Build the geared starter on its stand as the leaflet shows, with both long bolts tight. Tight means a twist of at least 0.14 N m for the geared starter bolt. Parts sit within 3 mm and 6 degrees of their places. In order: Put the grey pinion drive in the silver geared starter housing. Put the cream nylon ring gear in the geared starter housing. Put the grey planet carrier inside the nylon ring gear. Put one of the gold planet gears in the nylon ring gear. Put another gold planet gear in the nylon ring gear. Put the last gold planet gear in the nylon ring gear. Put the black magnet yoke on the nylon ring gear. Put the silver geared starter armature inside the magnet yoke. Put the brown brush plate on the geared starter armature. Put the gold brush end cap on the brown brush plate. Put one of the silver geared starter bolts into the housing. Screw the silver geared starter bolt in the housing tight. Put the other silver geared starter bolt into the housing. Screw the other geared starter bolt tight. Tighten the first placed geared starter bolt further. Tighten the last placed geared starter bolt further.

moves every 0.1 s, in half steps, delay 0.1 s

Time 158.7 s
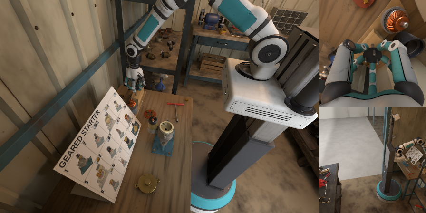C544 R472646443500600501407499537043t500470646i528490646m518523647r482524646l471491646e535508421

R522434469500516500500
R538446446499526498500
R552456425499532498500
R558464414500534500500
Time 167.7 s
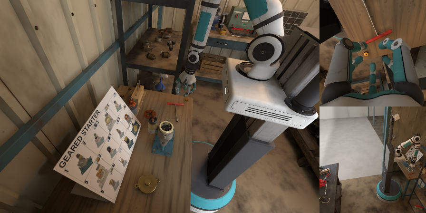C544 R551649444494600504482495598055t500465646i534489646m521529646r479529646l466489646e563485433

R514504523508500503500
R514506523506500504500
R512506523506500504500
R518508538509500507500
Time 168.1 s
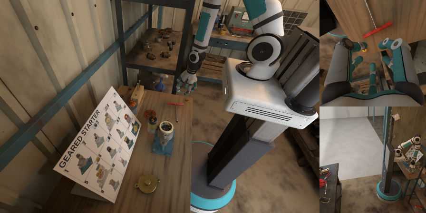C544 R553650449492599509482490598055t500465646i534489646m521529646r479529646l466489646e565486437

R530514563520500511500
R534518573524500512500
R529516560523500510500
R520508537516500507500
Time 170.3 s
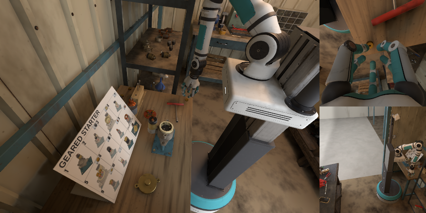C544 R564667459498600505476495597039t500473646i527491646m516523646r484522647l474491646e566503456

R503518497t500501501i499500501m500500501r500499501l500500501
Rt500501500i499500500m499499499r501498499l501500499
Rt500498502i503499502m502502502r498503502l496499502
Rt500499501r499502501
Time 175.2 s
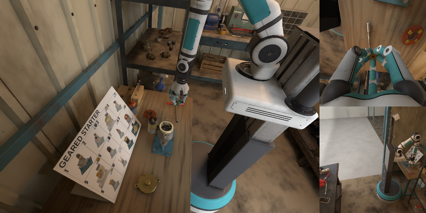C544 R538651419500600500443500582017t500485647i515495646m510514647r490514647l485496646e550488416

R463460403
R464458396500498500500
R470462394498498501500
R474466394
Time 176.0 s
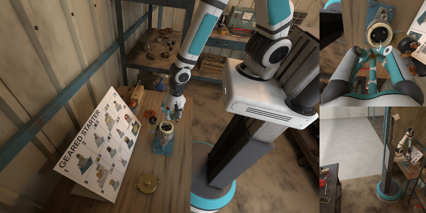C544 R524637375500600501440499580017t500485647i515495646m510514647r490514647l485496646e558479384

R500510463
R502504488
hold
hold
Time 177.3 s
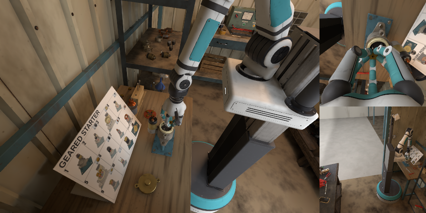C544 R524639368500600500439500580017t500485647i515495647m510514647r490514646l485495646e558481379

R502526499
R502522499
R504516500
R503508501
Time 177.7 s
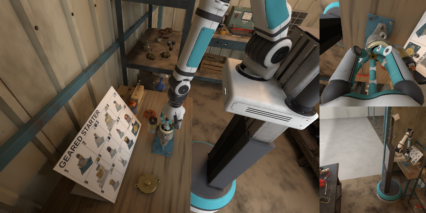C544 R524645367500600500439500580017t500485647i515495647m510514647r490514646l485495646e553484377

R503504501
hold
hold
Rt500503499i495501498m497496498r503496498l504502499
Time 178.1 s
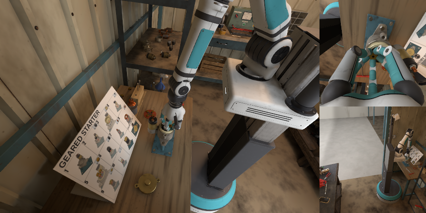C544 R525646367500600500439500579017t500486646i515495647m510514647r490514646l485495646e552485377

Rt500499500i499500500m500499500r500499500l501500500
Ri501500500m501500500r500501500l499500500
Rt500499500
Rt500499500i501499499m500500499r499501499l498500500
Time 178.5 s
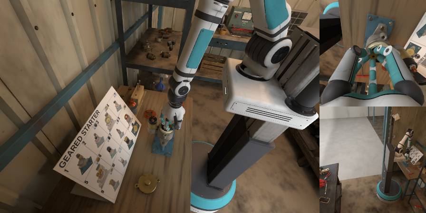C544 R524646367500600500439500580019t500485646i517495647m511516648r489515647l485495646e552485377

Rt500498500m500500499l498499500
Rt500494500i504498499m502503499r497503499l495498500
Ri503499500l494498501
Rt500493501r499502500l493498501
Rt500495502m500500501r500500501
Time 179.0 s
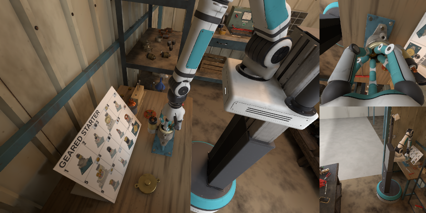C544 R524646367500600500439500579025t500482645i520494646m513518646r487518646l482494645e552485376

Rt500500501m499499500l494498502
hold
Rt500502500
R503498501l500500501
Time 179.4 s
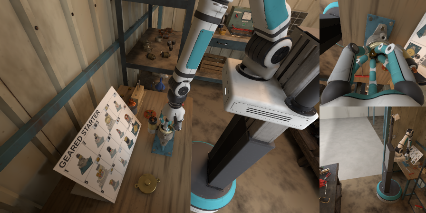C544 R524646367500600500439500579027t500479647i520493647m513518647r487518647l478493646e552486376

R503496501l503501500
hold
hold
Rt500499500
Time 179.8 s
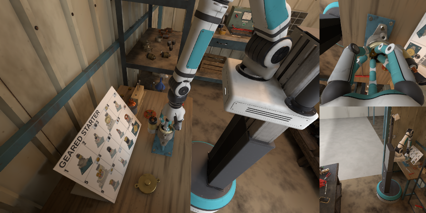C544 R525646367500600500439500579026t500480647i520493647m513518646r487518647l479493647e552485376

hold
R501486502t500496500i503499500m502502500r498502500l497499500
R502464504499502503500t500495500i505498500m503503500r497503500l496498500
R497450510496502512500i504499500
R490446523495504524500
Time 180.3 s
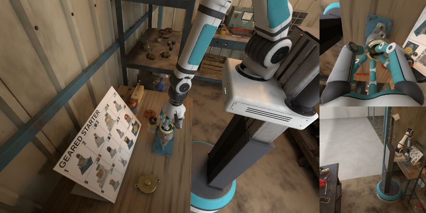C544 R524641368498600500440499580033t500475647i523492646m514520646r485520647l477492646e555483378

R487456527493504525500l499500500
R489476522495502515500
R490490517499502507500
R491494515500502506500
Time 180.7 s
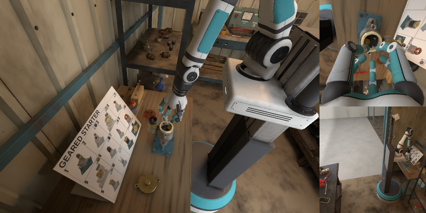C544 R521634372484599496442494581035t500474647i525492647m515521647r485521647l476492647e564476383

R492494516500500506500
R493492516500500504500
R492492516500502504500
R492492516500502506500
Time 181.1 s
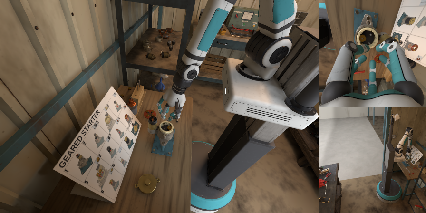C544 R519633375481598496443492582036t500474647i525492647m515521647r485521647l476492647e564475385

R492492516499502507500
R493492516
R493492516500502504500
R488492522501502508500
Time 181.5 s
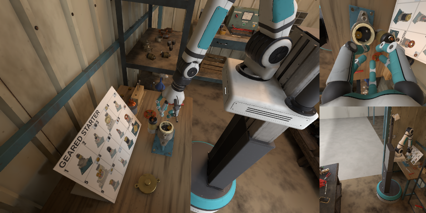C544 R517631378477597496444490583036t500474647i525492647m515521647r485521647l476492647e565475387

R468490550502504516500
R449490577503508524500
R445492587507510532500
R447496582508508536500
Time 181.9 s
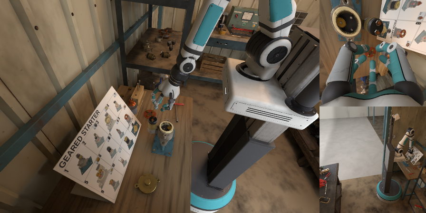C544 R508630389464593498450482585036t500474647i525492647m515521647r484521647l476492647e564475391

R451500576508508536500
R451502576507508534500
R446504580510510524500
R440506587510512513500
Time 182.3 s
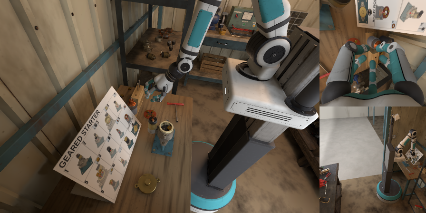C544 R496630406443582506461466586036t500474647i525492647m515521647r484521647l476492647e558479399

R437508590509510507500
R436508591508510503500
R437508588505510502500
R439510588506510504500
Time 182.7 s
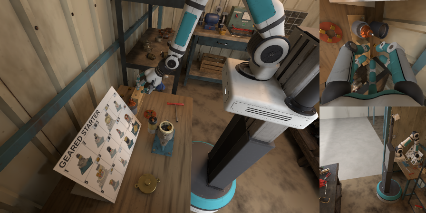C544 R482632426440579515469460586036t500474647i525492647m515521647r484521647l476492647e551485408

R439512590506510504500
R440512587505510502500
R450510572503508503500
R462508554503506503500
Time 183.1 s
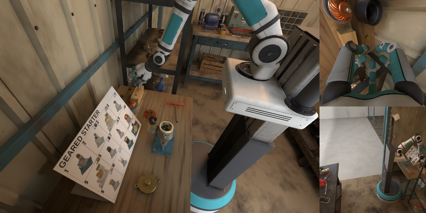C544 R468635445440577522476456587036t500474647i525492647m515521647r484521647l476492647e546492416

R482504529
R496498510
hold
hold
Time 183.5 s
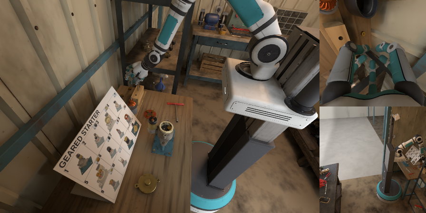C544 R464636450440576524478455587036t500474647i525492647m515521647r484521647l476492647e544496419

R483512507496502491500
R467526514490502480500
R467526515490500480500
R477520514493500483500
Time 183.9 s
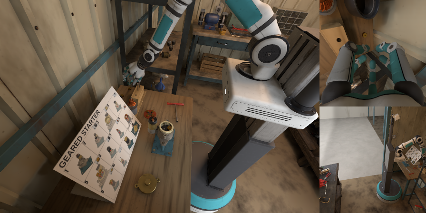C544 R460639452447582521475461589036t500474647i525492647m515521647r484521647l476492647e541499420

R482518509494502485500
R478516505493500488500
R477522507494500485500
R469536515490502476500
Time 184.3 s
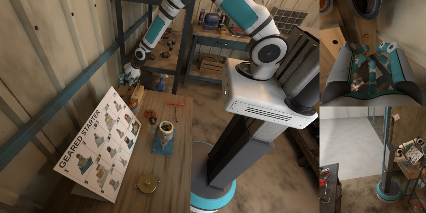C544 R455644453456588517471468590036t500474647i525492647m515521647r484521647l476492647e538504422

R461552520487504469500
R462560518486504467500
R469560513487502469500
R478556509489502472500
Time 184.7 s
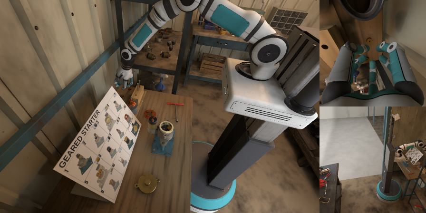C544 R448656457478597509468484593036t500474647i525492647m515521647r484521647l476492647e530521425

R485554506489502474500
R490550506491502478500
R495546504493500483500
R499536503495500489500
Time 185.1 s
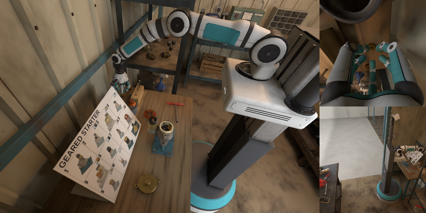C544 R445668458497600502467497595036t500474647i525492647m515521647r484521647l476492647e525544427

R502518499
R502502499
hold
hold
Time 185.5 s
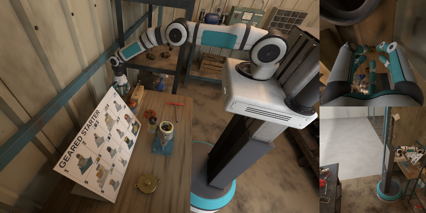C544 R445672458500600500467500595036t500474647i525492647m515521647r484521647l476492647e525555427

R503510501
R504524500
R506528500
R502522499
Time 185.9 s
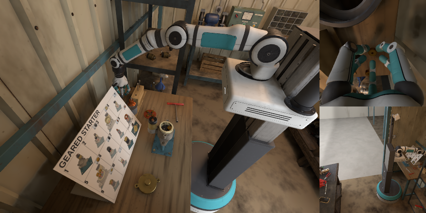C544 R445676458500600500467500595036t500474647i525492647m515521647r484521647l476492647e525557427

R502512499
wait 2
Rt500502500i498500500m499499500r502499500l501500500
Rt500505500i495501500m497496500r503496500l505501500
Rt500505500r503496500
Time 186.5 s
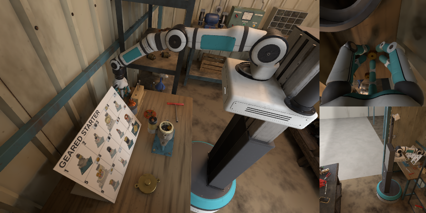C544 R445678458500600500467500594035t500474647i524492647m515521647r485520647l476492647e526561427

R504498500t500505500i495502500m497496500r503496500l505502500
Rt500505500i495502500m497496500r503495500l505502500
Rt500505500i495502500m497496500r503496500l505502500
Rt500505500i495502500m497496500r503495500l505502500
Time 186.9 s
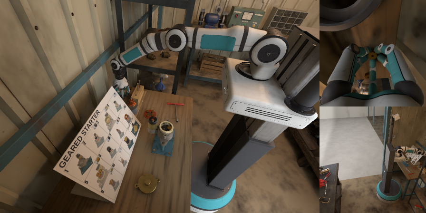C544 R445678458500600500467500594023t500481647i519494647m512516647r488516647l481494647e525560427

Rt500505500i495502500m497496500r504495500l505502500
Rt500502499i497501498m498498498r502497498l503501498
Rt500505496i492502495m495494495r505493495l508502495
R502496499t500507495i490503493m494491494r507491493l510503494
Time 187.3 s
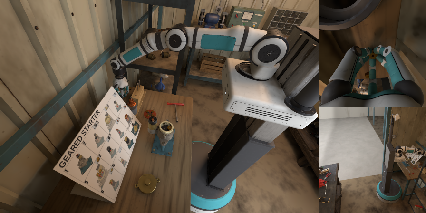C544 R445678458500600500467500595018t500484648i516495648m510514648r490514648l484495648e525560427

R504474498m494492495l509503495
R507448497i491503495r506492495
R520426490
R536418481m495493496
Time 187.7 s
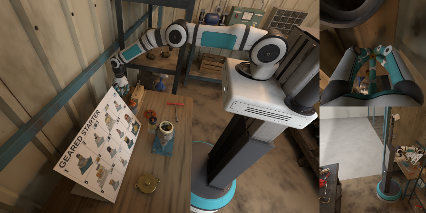C544 R445673458500600500467500594016t500484646i515495646m510513646r490513647l485495647e525554427

R553416470
R565422458
R574428448499498498500
R578436442
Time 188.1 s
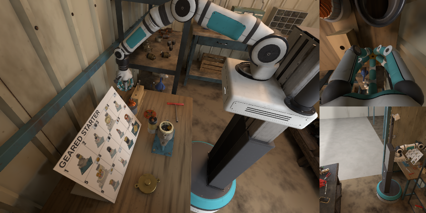C544 R455656451500600501467499595016t500484646i515495646m510513646r490513647l485495647e528526424

R580444437
R581450433
R580456431
R578460427499498498500
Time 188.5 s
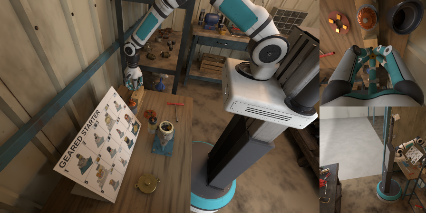C544 R472644438500600501466499594016t500484646i515495646m510513646r490513647l485495647e537504417

R577464423
R575466420
R575472418
R571476415
